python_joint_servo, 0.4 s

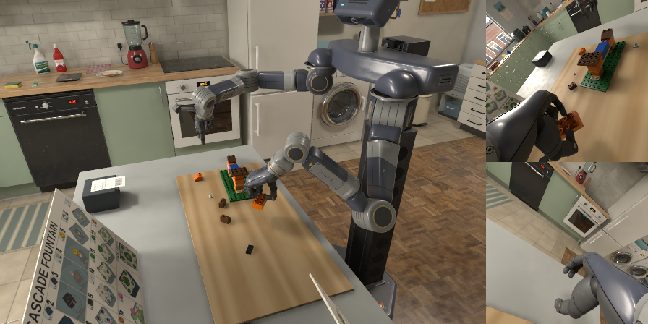R joints 30 87 -87 67 57 -115 125, 563 -299 130, -1 0 -100, -9 -100 0, 50, tips 15 14 124, 24 79 126, 7 79 125, -10 40 66, -21 39 59. L joints 45 37 -53 110 45 -92 -8, 467 144 89, -2 -1 -100, -79 61 1, 16, tips 17 -25 108, 17 -66 108, 7 -44 64, -10 -43 57, -22 -42 52. Torso joints 566. Base. Camera 767 972 699, -25 -84 -47, -95 30 -3
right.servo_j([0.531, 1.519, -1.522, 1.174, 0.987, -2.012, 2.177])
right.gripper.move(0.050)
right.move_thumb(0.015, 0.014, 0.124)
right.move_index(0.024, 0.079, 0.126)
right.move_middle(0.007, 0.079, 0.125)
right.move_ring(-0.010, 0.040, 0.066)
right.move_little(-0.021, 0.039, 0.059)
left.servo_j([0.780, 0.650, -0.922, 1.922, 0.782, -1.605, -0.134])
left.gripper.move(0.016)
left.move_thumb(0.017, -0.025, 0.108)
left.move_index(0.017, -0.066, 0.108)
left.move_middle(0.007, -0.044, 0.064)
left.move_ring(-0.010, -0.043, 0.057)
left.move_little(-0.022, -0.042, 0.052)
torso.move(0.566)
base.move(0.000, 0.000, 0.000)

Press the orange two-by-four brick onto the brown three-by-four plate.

right.move_little(-0.021, 0.039, 0.058)
left.servo_j([0.396, 0.783, -0.934, 1.921, 0.490, -1.696, 0.489])
left.gripper.move(0.001)
left.move_thumb(0.017, -0.037, 0.102)
left.move_index(0.019, -0.053, 0.102)
